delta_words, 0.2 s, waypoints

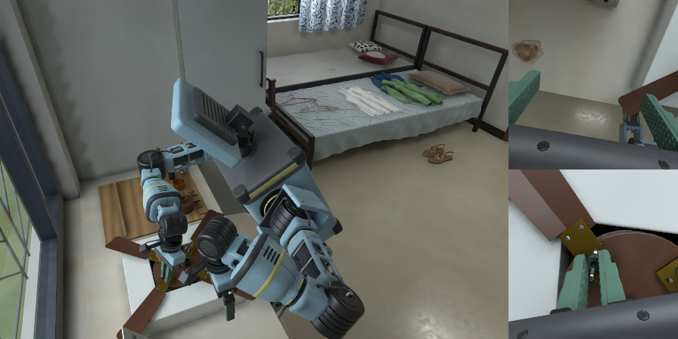R -289 985 780, -20 97 -16, -68 -2 73, 13. L -79 784 561, 0 100 1, -39 0 92, 110. Base. Camera 1089, 0 58 82, 100 0 0

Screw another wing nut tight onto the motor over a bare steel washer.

R right 1 down 3 tipaway 0 close 6 L right 0 B500500500
